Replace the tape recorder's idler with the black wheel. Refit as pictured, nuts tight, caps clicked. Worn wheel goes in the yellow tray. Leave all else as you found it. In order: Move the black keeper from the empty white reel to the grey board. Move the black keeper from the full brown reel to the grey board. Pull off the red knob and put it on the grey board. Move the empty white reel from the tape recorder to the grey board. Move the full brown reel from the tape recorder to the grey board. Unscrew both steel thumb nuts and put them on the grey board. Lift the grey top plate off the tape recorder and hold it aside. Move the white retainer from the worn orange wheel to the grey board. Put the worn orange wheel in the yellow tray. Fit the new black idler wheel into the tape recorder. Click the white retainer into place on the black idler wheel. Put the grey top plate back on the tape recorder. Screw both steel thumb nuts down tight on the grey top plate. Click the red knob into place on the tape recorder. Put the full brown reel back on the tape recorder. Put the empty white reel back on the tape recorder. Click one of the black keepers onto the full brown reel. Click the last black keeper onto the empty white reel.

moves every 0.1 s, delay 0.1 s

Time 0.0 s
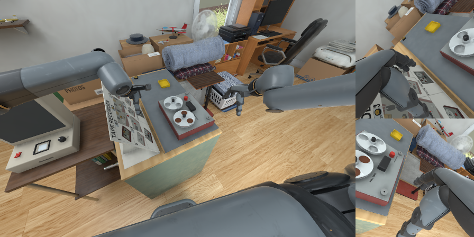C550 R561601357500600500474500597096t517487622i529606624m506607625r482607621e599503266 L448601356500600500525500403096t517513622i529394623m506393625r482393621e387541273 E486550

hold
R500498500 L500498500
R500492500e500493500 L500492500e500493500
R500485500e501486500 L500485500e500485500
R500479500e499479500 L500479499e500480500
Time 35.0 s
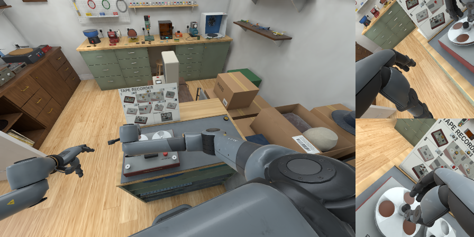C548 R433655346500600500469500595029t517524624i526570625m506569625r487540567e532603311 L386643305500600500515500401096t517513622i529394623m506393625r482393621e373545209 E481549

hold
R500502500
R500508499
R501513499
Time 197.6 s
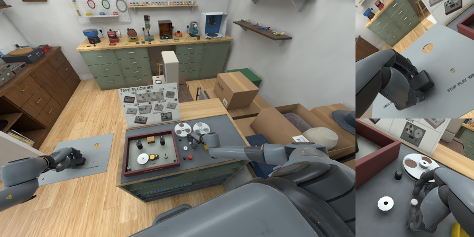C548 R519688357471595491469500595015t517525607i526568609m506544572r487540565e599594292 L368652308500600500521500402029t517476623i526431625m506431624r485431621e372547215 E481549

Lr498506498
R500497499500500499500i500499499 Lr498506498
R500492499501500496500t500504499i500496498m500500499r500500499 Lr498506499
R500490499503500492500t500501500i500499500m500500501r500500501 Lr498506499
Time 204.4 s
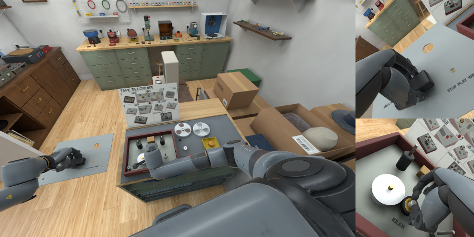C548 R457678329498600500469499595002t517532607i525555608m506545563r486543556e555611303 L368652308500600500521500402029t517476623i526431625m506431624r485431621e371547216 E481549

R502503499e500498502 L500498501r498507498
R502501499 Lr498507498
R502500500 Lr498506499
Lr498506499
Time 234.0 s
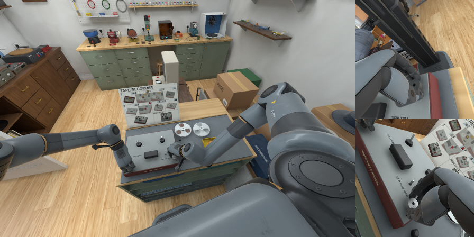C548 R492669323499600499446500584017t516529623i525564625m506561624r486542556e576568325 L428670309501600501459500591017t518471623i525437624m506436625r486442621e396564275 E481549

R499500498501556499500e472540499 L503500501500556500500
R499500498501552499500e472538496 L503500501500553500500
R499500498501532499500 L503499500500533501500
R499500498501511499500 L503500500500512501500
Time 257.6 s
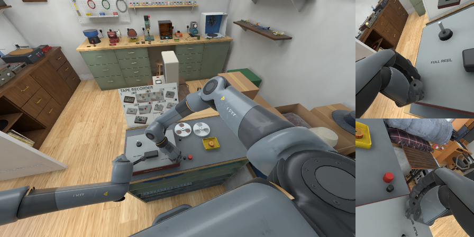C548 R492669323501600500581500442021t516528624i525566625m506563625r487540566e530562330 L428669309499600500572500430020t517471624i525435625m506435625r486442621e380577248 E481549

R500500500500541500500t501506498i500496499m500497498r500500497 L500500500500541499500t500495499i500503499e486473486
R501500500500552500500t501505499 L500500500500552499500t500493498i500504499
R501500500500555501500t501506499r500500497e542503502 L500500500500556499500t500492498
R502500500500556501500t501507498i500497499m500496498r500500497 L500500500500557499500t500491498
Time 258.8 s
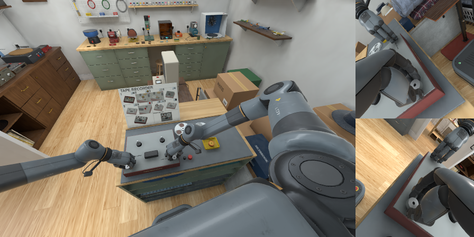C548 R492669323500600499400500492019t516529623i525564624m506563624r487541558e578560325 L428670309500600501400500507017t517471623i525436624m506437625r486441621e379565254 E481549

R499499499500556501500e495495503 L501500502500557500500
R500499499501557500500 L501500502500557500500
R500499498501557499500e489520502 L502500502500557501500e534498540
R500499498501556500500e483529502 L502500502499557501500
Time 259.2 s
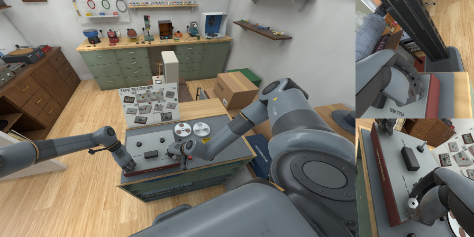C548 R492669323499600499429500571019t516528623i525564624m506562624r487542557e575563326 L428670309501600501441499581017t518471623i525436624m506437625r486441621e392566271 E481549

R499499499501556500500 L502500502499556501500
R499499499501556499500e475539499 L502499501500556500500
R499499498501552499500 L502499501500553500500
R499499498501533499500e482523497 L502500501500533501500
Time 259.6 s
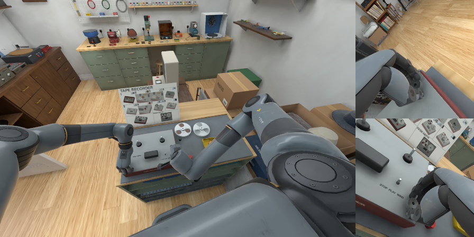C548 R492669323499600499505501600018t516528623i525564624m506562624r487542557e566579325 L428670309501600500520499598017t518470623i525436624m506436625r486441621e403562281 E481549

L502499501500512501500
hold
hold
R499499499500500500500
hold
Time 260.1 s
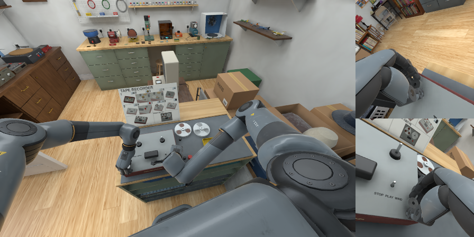C548 R492669323500600500515500599018t517529623i525565624m506562624r487542557e564581325 L428670309500600500530500595017t518470623i525435625m506436625r486441621e405561283 E481549

Rt501505499i500498500m500498499 Lt499497499i500503499m500503499
R499499500500499500500t500499500i500499500m500499500 L501500500500499500500t500501500i500501500m500501500
Ri500501500m500501500 L501500500500498500500i500499500m500499500r500499500
R500499500500499500500t500498500i500502500m500501500 Lt500502500i500498500m500498500r500498500
R500500500500486500500t500498500i500502500m500502500 L501500500500487499500t500502500i500498500m500497500r500497500
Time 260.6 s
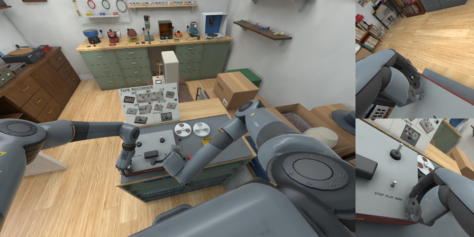C548 R492669323500600500514500599022t516527623i525566625m506564624r487542557e564580325 L428670310500600500529500596021t518471623i525433625m506434625r486440621e405562283 E481549

R500500500500465500500t500497500i500503500m500503500e515476504 L501500499500465500500t500503500i500497500m500497500r500496500
R501500500500451500500t500494500i501505500m500508500r500499503 L500500499500450500500t500507500i501493500m500493500r499489500
R501500500499445501500m500507500r500499505e524462501 L499500500501445500500i501494500r499489500
R501500499499444501500r500499505 L498500500501444500500t499505500i500497500
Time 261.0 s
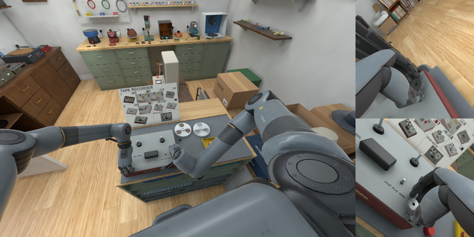C548 R491669323500600500450500586032t516522623i526571625m506571624r487541560e572568326 L428670309500600500464500593033t518477623i526427625m506428625r485431621e396566275 E481549

R501499499500443500500i500502500r500499506e517470498 L498500499500444499500
R501500500500443500500r500499505 L499500499500444499500e469498465
R501500500499444500500 L499500499501444500500m500500499
R503500501498444500500 L499500499501443500500
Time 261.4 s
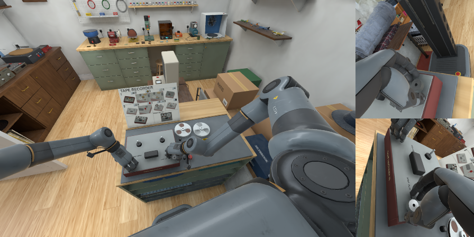C548 R491669323499600501402499518036t516521623i526573625m506572624r487540566e578559325 L428670310499600500406499534035t517479623i526427625m506427625r485427621e384565260 E481549

R504501501499443499500 L500500499501443499500
R503500501499444499500 L500500499501444499500
R500500501499444500500 L500500499501444500500
R499500502499444500500 L500500499501443500500
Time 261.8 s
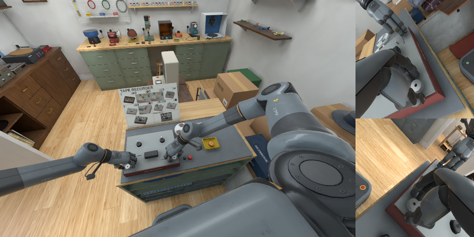C548 R492669323500600500422500437036t516521623i526573625m506572624r487540566e573565327 L428670310499600500413499450035t517479623i526427625m506427624r485427621e375563244 E481549

R499500501499444499500 L500500499501443500500
R499500501500443499500 L501499500501444500500
R499500501500443499500 L501499500501444500500
R499499501500444499500 L501500499501444501500
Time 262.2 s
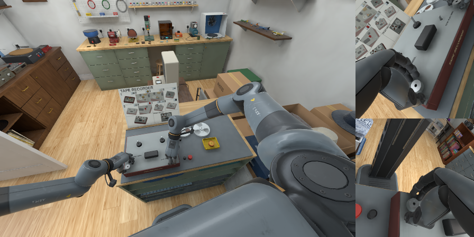C548 R492670323500600500497500400036t516521623i526573625m506572624r487540566e553567331 L428670310501600500481500402035t517479623i526427625m506427624r485427621e374561241 E481549

R499499500500444499500e451495502 L501500498500444501500
R499500500500443499500 L501500498500444501500
R499500500500443499500 L501500499500444502500e517534521
R499500500500457499500 L502500498500456502500
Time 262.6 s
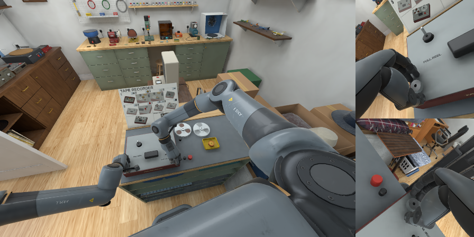C548 R492669323500600500574500432036t516521623i526573625m506572624r487540566e534564331 L428670309501600500562499422035t517479623i526427625m506427624r485427621e379573248 E481549

R499499500500480499500 L503499499500479502500
L502499500
R500500499
R500500499501500500500
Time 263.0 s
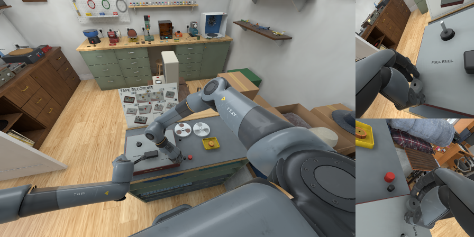C548 R492669323500600500584500446036t516521623i526573625m506572624r487540566e530563330 L428669309499600500576500435035t517479623i526427625m506427624r485427621e381577250 E481549

hold
R500500500500500500500
Rt501505500i500495500m500495500 Lt500495500i499505500m500504500r501506500
L500500500500501500500
R500500500500501500500m500495500 Li499506500m500504500r501506499
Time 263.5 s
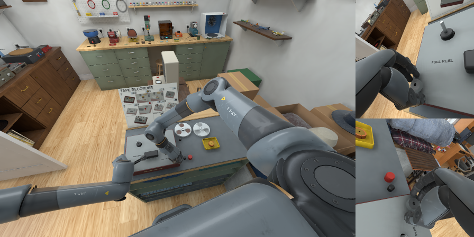C548 R492669323500600500585500447031t517523623i526571625m506570624r487540566e530563330 L428670309499600500575500434031t517477623i526430625m506429624r485430622e381577250 E481549

R500500499500502500500t500504500i500495500m500495500 L500499500500501500500t500496500i499506500m500504500r501506499
Rt500503500i500495500m500495500 L500499500500502500500t500496500i499506500m500504500r501506500
R500500500500501500500t500503500i500495500m500495500 Li499506499m500504500
R500500500500501500500t500503500i500500499m500495500 L500500499500501500500t500496500i500501499m500504500r500505500
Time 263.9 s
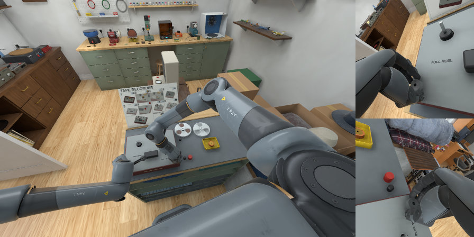C548 R492669323500600500583500445021t517527623i525566625m506564625r487540566e531563330 L428669309499600500574500433021t517472624i525435625m506434624r486437621e381576250 E481549

R500500500500502500500t500504500m500499500 L500500499500501500500t500501500m500504500r501506500
Rt500503499i500496499m500498499 L500500500500502500500m500504501
R500500500500501500500t501510497i499492499m500495498r500501498 L500500500t500495499i500505499m500500499r500501500
R500500500500509500500t501513496i499490498m500493497r500500497 L500500499500509499500t501486496i499509498m500502498e496491498
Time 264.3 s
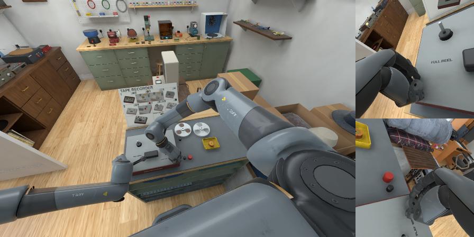C548 R492669323500600500582500443019t517529623i525565624m506563625r487540566e531563330 L428669309499600500572501431021t517473624i525435624m506437625r487443621e381576249 E481549

R500500500500523500500 L501500499500523499500t501484496i499509498m500503498r500498500
R500500501500534500500t502514496m500493497r500500497 L500500500500534500500t501485496i499510497
R500500500500539501500r500500497 L500500500500539500500t502484496i499512497m500504499e489477487
R500500500500541501500t503515496i499490498 L499500500500541500500t503482494i499513496m500505498
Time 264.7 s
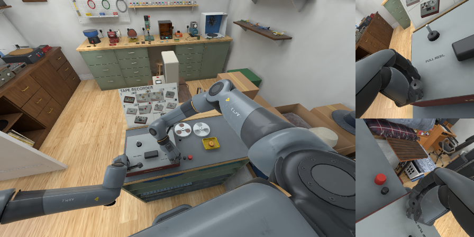C548 R492669323501600500555500416017t516530623i525564625m506561624r487540563e540566331 L428670309499600500542500409017t516470623i525436625m506437624r486441621e376568245 E481549

R500499500500542500500t503516495i499490497m500493497r500500497e533501500 L499500500500542499500t503481494
R501500500500542500500 L499500500500543499500
R501500500500541501500t503518495i499489497m500492497r500501497 L499500501500543499500
R501499500500541501500t503520494i499489497 L500500501499542500500
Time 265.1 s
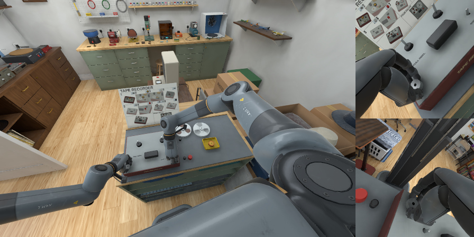C548 R492670323501600500494500400017t517529623i525564625m506561624r487540559e555567331 L428670309499600501479501402017t517470623i525436625m506437624r486441621e374561240 E481549

R501500500500542501500r500501498 L500500501499542500500
R501500500500542501500m500492496r500501499 L500500501500542499500
R501500500500541501500r500501499e532495491 L500500501500542499500
R501500499500541500500 L500500501500542500500t499481494m500503499
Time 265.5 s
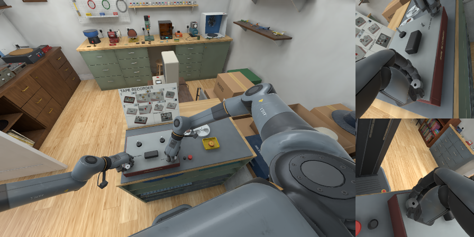C548 R492669323501600499435500424016t516530623i525564625m506561624r487542557e570566327 L427670309500600501425500434016t519469623i525436625m506438624r486441621e374562242 E481549

R501500499500542500500 L500500501499543500500
R501500499501542501500 L501500501499543500500
R501499499501542501500 L501500501500542500500t497483494i499514495
R500500500500495500500 L500500499500495500500
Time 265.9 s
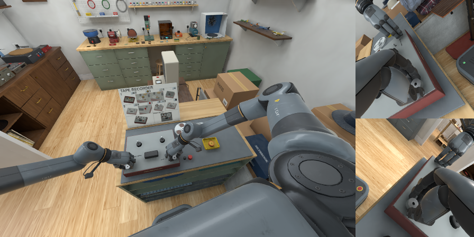C548 R492669323500600499402500478016t515530623i525563625m506561624r487542557e579562324 L427670309500600501400500492015t521469623i525435625m506438623r486441621e379564252 E481549

R500500500 L500500499t495482494
Li499512497
hold
hold
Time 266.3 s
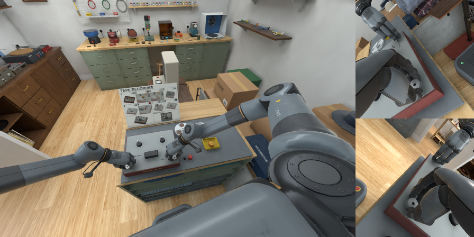C548 R492669324500600499406500467016t517530623i525564625m506560624r487542557e578564325 L428670309500600501402500480016t517469623i525437625m506435624r486441621e377564248 E481549

R501500499500512500500t503516495i499489497m500494498r500501499 L500500502500513500500
R501500498501526500500t503514496i499490497m500495498 L500500503500526500500
R500500498501531500500t503515496m500494498 L500500503501531501500
R500500499500531500500t505518495i499490497m500492497 L501500504501532501500
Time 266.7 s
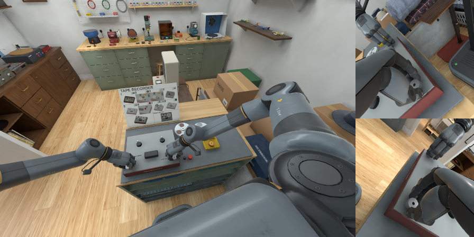C548 R492669323500600500400500491017t515529623i525563625m506562624r486543556e579560325 L427670309500600501400500505016t518469623i525437625m506436624r486441621e380565254 E481549

R500500499500531500500t507520494i499490497m500491496 L501499505500532500500
R501500499500529500500m500490496 L502499505500530500500
R500500501500496500500t509521494 L500500500500496500500t494484494i499511496m500507498
hold
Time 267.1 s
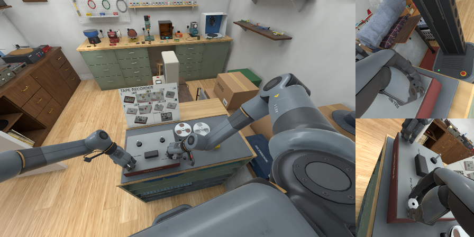C548 R492669323500600499404500529016t513529623i525562625m506561625r486543556e577558326 L427670309500600501410500544015t521468623i525437625m506435624r486441621e383566259 E481549

hold
hold
hold
R500500499 L500500500
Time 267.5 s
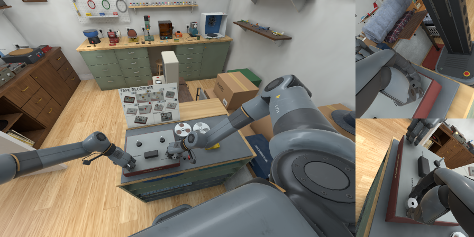C548 R492669324500600499401500517016t516529623i525563625m506560624r486543556e577558326 L427670308500600501405500531015t518468623i525438624m506434625r486441621e382566258 E481549

hold
Lt495484494m500509497
Rt507520493i499489496m500492496
L500500500500500500500
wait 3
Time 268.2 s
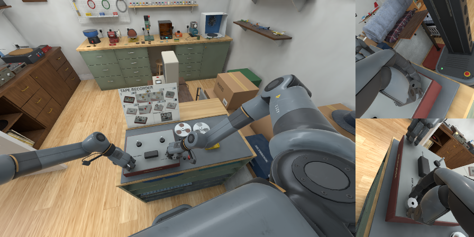C548 R492669323500600499401500517016t516529623i525563625m506560624r486543556e577558326 L427670308501600501405500530015t518468623i525439624m506434625r486441621e382566257 E481549

hold
R499500498500513500500 L501500501t497492498i500505499m500504499
R499500498500527500500 Lt501500500i500501500m500501500
R499500498500532500500 Lt500501500i500499500m500499500r500499500
R499500497500532500500t510521493m500494497e500513499 Lt499501500i500498500m500498500r500498500
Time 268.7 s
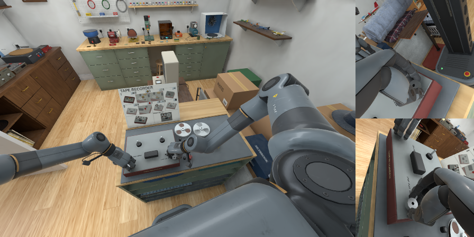C548 R492669323499600499411500546016t513529623i525563624m506560624r486543556e575558327 L427670308500600501405500530018t519470623i525438625m506434625r486441621e382566258 E481549

R499500497500532500500 L500500501t499501500i500498500m500497500r500497500
R500500497500530500500 L500500501500501500500t499502500i500497500m500497500r500496500
R500500498500519499500m500491497 Lt499508500i501491500m500493500r499488500
Lt499508500i501490500m500496500r499489500
